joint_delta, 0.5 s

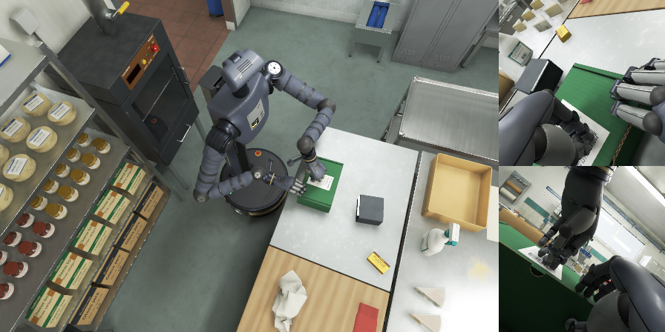R joints -10 40 -29 138 -31 -42 59, 457 -152 76, 70 15 -70, 68 15 72, 37, tips 15 21 125, 22 73 125, 5 74 126, -13 73 121, -28 75 109. L joints 67 9 -72 103 39 -94 63, 486 -81 99, -6 2 -100, -95 32 7, 0, tips 13 -40 123, 21 -47 125, 4 -49 124, -13 -51 122, -27 -53 110. Torso joints 693. Base. Camera 677 -675 1483, -32 32 -89, 83 55 -11

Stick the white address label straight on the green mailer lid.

R504500498497506497498497t500501500i499499500m500496499r500500500l500500500 L520504509410521560436500t501498499i501497500m500500500l500500500 T499 B500500500
